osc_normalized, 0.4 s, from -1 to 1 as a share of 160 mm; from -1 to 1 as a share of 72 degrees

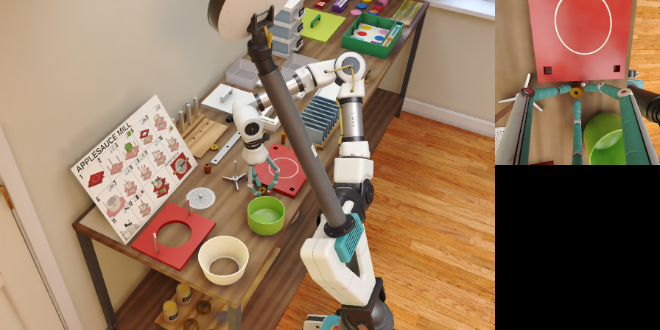R 468 -205 807, -15 -7 -99, -84 54 9, 33, tips 0 -22 199, 20 11 199, -20 11 199. Base. Camera -54 955 2119, 33 -65 -69, -89 -45 0

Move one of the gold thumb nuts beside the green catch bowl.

[-0.004, -0.002, -0.026, 0.000, 0.000, 0.000, 0.88, 0.000, 0.036, 0.000, -0.032, -0.020, -0.001, 0.032, -0.020, -0.001, 0.000, 0.000, 0.000]
